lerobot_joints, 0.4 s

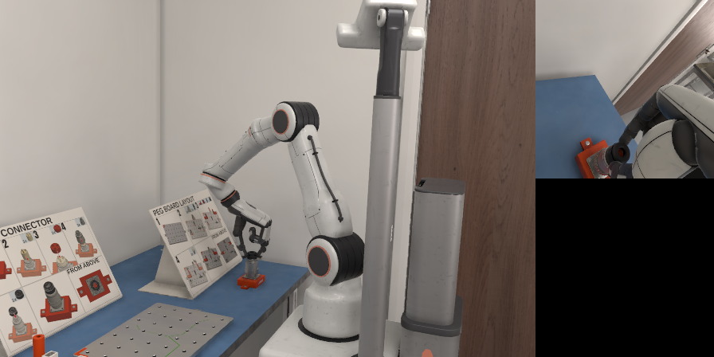R joints 29 21 102 -61 93 105, 425 -351 107, 1 -2 -100, -85 -53 0, 15, tips 21 40 176, 22 90 178, 10 62 94, -14 58 84, -30 58 76. Torso joints 505. Base. Camera -217 1196 614, 36 -92 -15, -93 -36 3
{"j1.pos": 29.1, "j2.pos": 21.3, "j3.pos": 102.0, "j4.pos": -61.0, "j5.pos": 93.3, "j6.pos": 104.9, "grip.pos": 11, "thumb_x.pos": 20.9, "thumb_y.pos": 40.1, "thumb_z.pos": 176.2, "index_x.pos": 21.6, "index_y.pos": 89.7, "index_z.pos": 177.8, "middle_x.pos": 9.6, "middle_y.pos": 62.1, "middle_z.pos": 94.2, "ring_x.pos": -14.1, "ring_y.pos": 57.7, "ring_z.pos": 83.6, "little_x.pos": -30.2, "little_y.pos": 57.6, "little_z.pos": 75.7, "t1.pos": 505.0, "forward.pos": 0.0, "left.pos": 0.0, "turn_left.pos": 0.0}

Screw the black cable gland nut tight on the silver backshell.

{"j1.pos": 35.5, "j2.pos": 33.8, "j3.pos": 83.1, "j4.pos": -54.9, "j5.pos": 120.4, "j6.pos": 119.1, "grip.pos": 0, "thumb_x.pos": 23.8, "thumb_y.pos": 60.9, "thumb_z.pos": 170.2, "index_x.pos": 24.6, "index_y.pos": 69.6, "index_z.pos": 171.1, "middle_x.pos": 8.7, "middle_y.pos": 64.1, "middle_z.pos": 89.6, "ring_x.pos": -14.2, "ring_y.pos": 60.3, "ring_z.pos": 79.3, "little_x.pos": -30.6, "little_y.pos": 59.3, "little_z.pos": 71.8, "t1.pos": 505.1, "forward.pos": 0.0, "left.pos": 0.0, "turn_left.pos": 0.0}
